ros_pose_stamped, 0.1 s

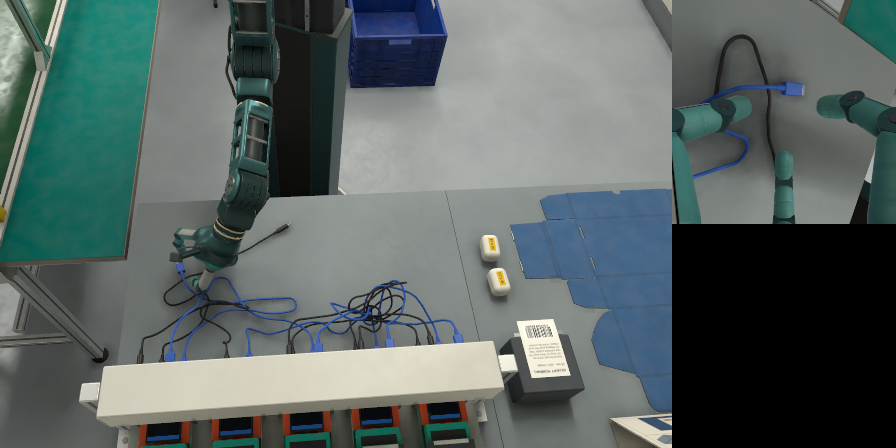R 458 7 53, 8 -52 -85, -94 -33 11, 64, tips 0 -40 147, 35 20 147, -35 20 147. Base. Camera 868 428 1086, -50 -15 -85, -35 94 4
pose: {position: {x: 0.4578, y: 0.0070, z: 0.0531}, orientation: {x: 0.795, y: -0.542, z: 0.188, w: 0.198}}
gripper: {position: 0.0640}
thumb: {thumb_x: 0.0000, thumb_y: -0.0402, thumb_z: 0.1468}
index: {index_x: 0.0350, index_y: 0.0202, index_z: 0.1470}
middle: {middle_x: -0.0350, middle_y: 0.0202, middle_z: 0.1471}
base: {forward: 0.0000, left: 0.0000, turn_left: 0.000}

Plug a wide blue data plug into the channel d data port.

pose: {position: {x: 0.4597, y: 0.0093, z: 0.0430}, orientation: {x: 0.791, y: -0.549, z: 0.139, w: 0.232}}
gripper: {position: 0.0639}
thumb: {thumb_x: 0.0000, thumb_y: -0.0398, thumb_z: 0.1467}
index: {index_x: 0.0347, index_y: 0.0205, index_z: 0.1470}
middle: {middle_x: -0.0347, middle_y: 0.0205, middle_z: 0.1472}
